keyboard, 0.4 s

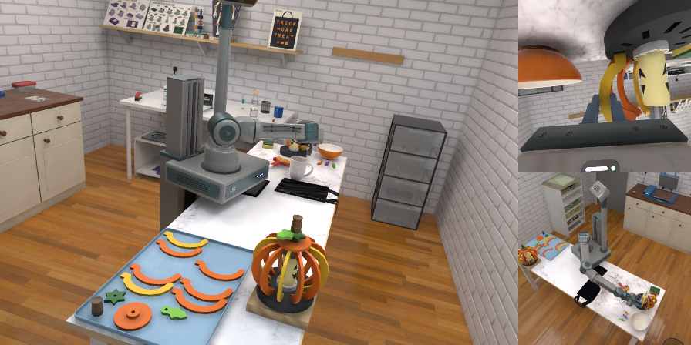R 379 623 2115, 11 33 94, -99 -5 13, 19. Base. Camera 738, 4 38 92, 99 -11 0

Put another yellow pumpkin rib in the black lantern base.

> f8 x19
